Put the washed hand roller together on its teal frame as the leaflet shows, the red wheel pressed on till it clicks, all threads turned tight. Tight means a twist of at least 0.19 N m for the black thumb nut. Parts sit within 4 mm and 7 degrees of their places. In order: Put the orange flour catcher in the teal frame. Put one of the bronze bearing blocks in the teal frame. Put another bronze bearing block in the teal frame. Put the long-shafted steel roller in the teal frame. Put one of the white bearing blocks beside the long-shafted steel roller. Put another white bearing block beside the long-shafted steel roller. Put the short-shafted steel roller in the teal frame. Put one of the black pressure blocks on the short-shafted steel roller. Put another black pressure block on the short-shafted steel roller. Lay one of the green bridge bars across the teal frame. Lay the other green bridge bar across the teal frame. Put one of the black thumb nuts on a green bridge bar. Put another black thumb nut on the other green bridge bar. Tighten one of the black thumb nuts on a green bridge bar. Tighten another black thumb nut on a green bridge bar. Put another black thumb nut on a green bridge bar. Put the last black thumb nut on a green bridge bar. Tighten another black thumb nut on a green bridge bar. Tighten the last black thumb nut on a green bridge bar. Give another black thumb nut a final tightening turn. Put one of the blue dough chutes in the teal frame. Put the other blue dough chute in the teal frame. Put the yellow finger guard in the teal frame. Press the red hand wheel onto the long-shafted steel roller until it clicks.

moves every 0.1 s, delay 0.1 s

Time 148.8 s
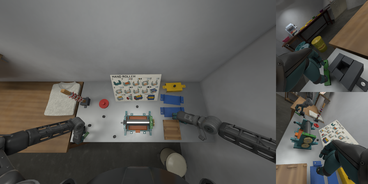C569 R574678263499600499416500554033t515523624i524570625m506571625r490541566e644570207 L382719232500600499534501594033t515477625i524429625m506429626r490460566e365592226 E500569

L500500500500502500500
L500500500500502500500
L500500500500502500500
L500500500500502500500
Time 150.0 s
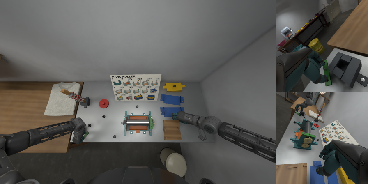C569 R574678263499600499416500554033t515523624i524570625m506571625r490541566e644570207 L382719231500600499543501590032t515477625i524429625m506429626r490460566e365593227 E500569

L500500500500502500500
L500500500500502500500
L500500499500502500500
L500500499500502500500
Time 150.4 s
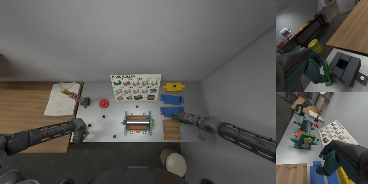C569 R574678263499600499416500554033t515523624i524570625m506571625r490541566e644570207 L382719231500600499545501589032t515477625i524429625m506429626r490460566e365593227 E500569

L500500500500502500500
L500500500500502500500
L500500500500502500500
L500500500500502500500
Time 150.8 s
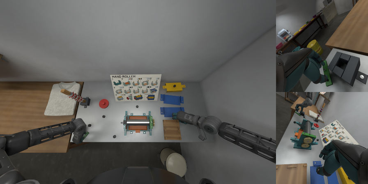C569 R574678263499600499416500554033t515523624i524570625m506571625r490541566e644570207 L382719231500600499548501588032t515477625i524429625m506429626r490460566e365593227 E500569

L500500500500502500500
L500500500500503500500
hold
hold
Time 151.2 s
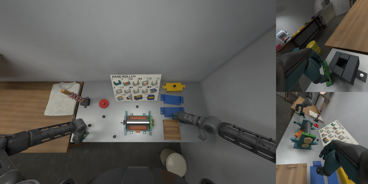C569 R574678263499600499416500554033t515523624i524570625m506571625r490541566e644570207 L382719231500600499551501586032t515477625i524429625m506429626r490460566e365593227 E500569

L500506500
L500512501
L504511504
L508506508
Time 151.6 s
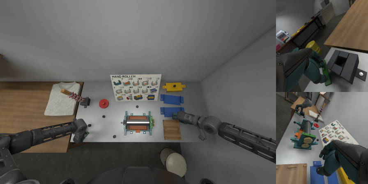C569 R574678263499600499416500554033t515523624i524570625m506571625r490541566e644570207 L382722232500600499551501586032t515477625i524429625m506429626r490460566e366594228 E500569

L511502512
L513500514
L515500514e506503511
L516500513
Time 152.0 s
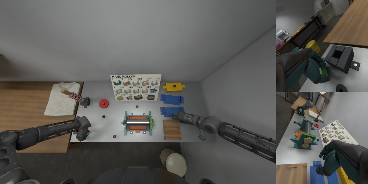C569 R574678263499600499416500554033t515523624i524570625m506571625r490541566e644570207 L387723236500600499551501586033t515477625i524429626m506429626r490460566e369597230 E500569

L516500513
L517500513
L515498512
L512494510
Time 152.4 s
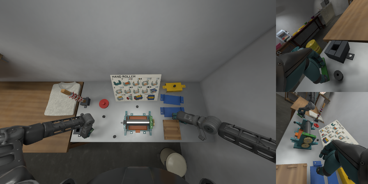C569 R574678263499600499416500554033t515523624i524570625m506571625r490541566e644570207 L394723242500600499551501586033t515477625i524429625m506429626r490460566e372600235 E500569

L506487505500499500500
L502482501500497500500
L499486499500491500500
L499494499500485500500
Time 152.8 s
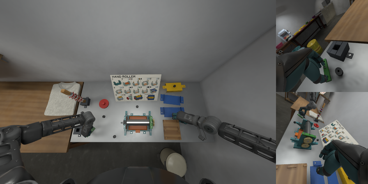C569 R574678263499600499416500554033t515523624i524570625m506571625r490541566e644570207 L396717244500600499548501588032t515477625i524429625m506429626r490460566e371598235 E500569

L499499499500479500500
L499499498500476500500
L498499498500474500500
L498499498500474499500
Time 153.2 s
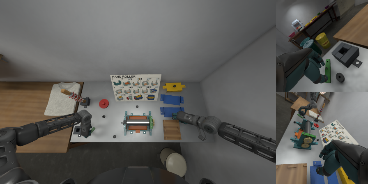C569 R574678263499600499416500554033t515523624i524570625m506571625r490541566e644570207 L396716243500600499515501599032t515477625i524429625m506429626r490460566e368596232 E500569

L498499499501474499500
L498499498500473500500
L498499498500473500500
L499498498500474499500
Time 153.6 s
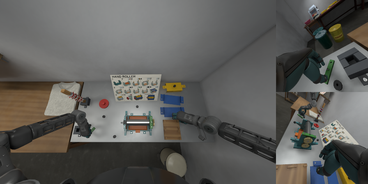C569 R574678263499600499416500554033t515523624i524570625m506571625r490541566e644570207 L395716242500600499481501598032t515477625i524429625m506429626r490460566e367594229 E500569

L498498498500474500500
L499499498500474500500e495492493
L499499498500474500500
L498499499500474499500
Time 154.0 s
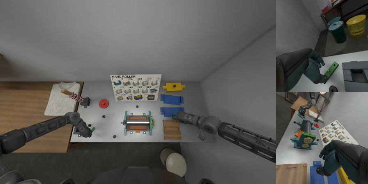C569 R574678263499600499416500554033t515523624i524570625m506571625r490541566e644570207 L395715242500600499446500584032t515477625i524429625m506429626r490460566e365592225 E500569

L498499498500477499500
L499499498501481500500
L500499499500489500500
hold
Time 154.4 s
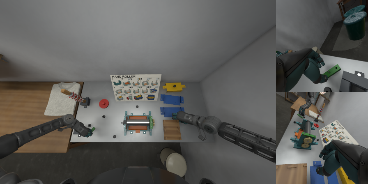C569 R574678263499600499416500554033t515523624i524570625m506571625r490541566e644570207 L394715241500600500422500563032t515477625i524429625m506429626r490460566e363589221 E500569

hold
hold
hold
L499514497
L499527495500501500500
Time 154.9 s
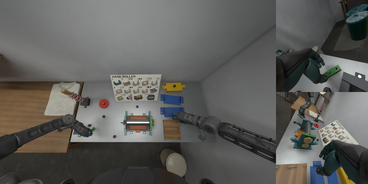C569 R574678263499600499416500554033t515523624i524570625m506571625r490541566e644570207 L394715241500600500422501562032t515477625i524429625m506429626r490460566e363589221 E500569

L500530495
L500522498
L499512499
hold
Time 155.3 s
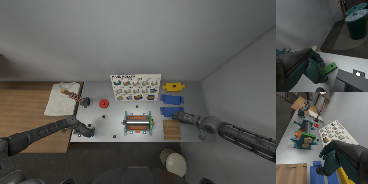C569 R574678263499600499416500554033t515523624i524570625m506571625r490541566e644570207 L394725239501600499422501563032t515477625i524429625m506429626r490460566e366597223 E500569

Lt500501500
hold
Lt500495500i500505500m500506500
hold
Li500505500m500506500
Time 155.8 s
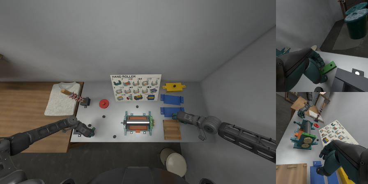C569 R574678263499600499416500554033t515523624i524570625m506571625r490541566e644570207 L393726240500600500422500563031t515476625i524430625m506431626r490460566e366597223 E500569

Lt500494500i500505500m500506500
Lt500494500i500505500m500500499
Lt500493500i500506500
Lt501492499i500506500m500498500
